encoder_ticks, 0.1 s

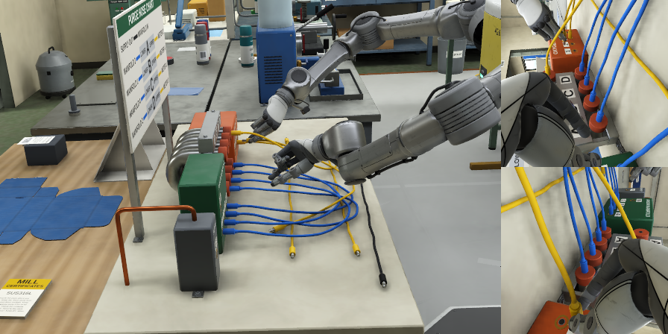R joints 64 58 -88 80 -40 6 59, 774 -203 87, 77 -5 -64, 3 100 -4, 2, tips 16 37 135, 17 61 135, 7 49 68, -11 47 60. L joints 66 64 -96 103 -27 -20 50, 708 181 111, 80 10 -59, -15 99 -4, 10, tips 16 -32 134, 16 -71 136, 7 -47 80, -11 -44 72. Torso joints 764. Base. Camera 702 1628 724, 4 -93 -37, -100 -2 -5
2777,2707,1047,2958,1594,2114,2717,2,16,37,135,17,61,135,7,49,68,-11,47,60,2795,2774,960,3219,1746,1820,2615,10,16,-32,134,16,-71,136,7,-47,80,-11,-44,72,764,0,0,2048

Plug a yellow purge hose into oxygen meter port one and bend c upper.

2773,2705,1050,2956,1593,2114,2714,0,11,54,129,20,46,130,7,48,68,-11,47,60,2723,2772,1016,3183,1671,1843,2645,11,15,-32,134,16,-71,136,7,-47,79,-11,-44,72,766,0,0,2048
